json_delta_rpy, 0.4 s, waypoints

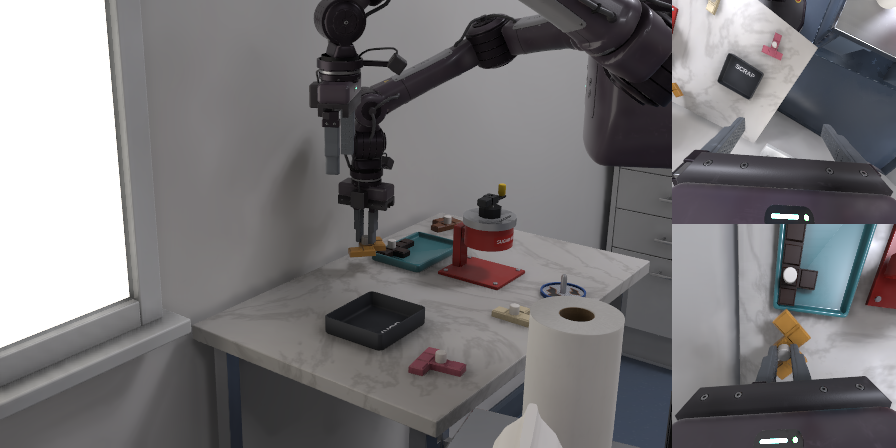R 549 -340 76, 0 -1 -100, -96 28 -1, 18. L 514 128 378, 0 0 -100, 0 100 0, 110. Base. Camera 255 1477 743, 18 -93 -33, -98 -19 0

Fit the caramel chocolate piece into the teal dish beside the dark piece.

{"right": {"position": {"x": -66.5, "y": -68.4, "z": 15.0}, "rotation": {"roll": 0.4, "pitch": 0.0, "yaw": -25.2}, "grip": 0.13}, "left": {"position": {"x": 0.1, "y": -0.5, "z": 0.0}, "rotation": {"roll": 0.0, "pitch": -0.1, "yaw": 0.0}}}
